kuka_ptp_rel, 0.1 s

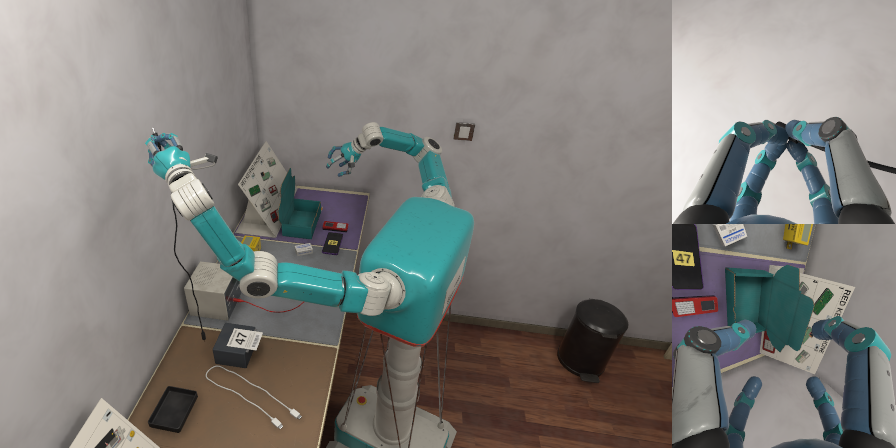R joints 64 81 -29 121 80 -84 72, 483 -315 390, 66 12 -74, 73 -33 60, 69, tips 0 -42 123, 41 0 123, 0 41 123, -41 0 123. L joints 95 56 21 57 65 -76 25, 532 466 811, 86 -45 24, -18 -72 -67, 4, tips 0 12 121, 4 0 117, 0 -6 118, -13 0 121. Torso joints 518. Base. Camera -324 1164 1319, 38 -71 -59, -87 -49 2

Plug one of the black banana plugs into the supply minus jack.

R: GRIP(69.7)
L: PTP_REL {A1 0.00, A2 -0.14, A3 -0.19, A4 0.43, A5 -0.12, A6 -0.10, A7 0.25}
L: GRIP(0.0)
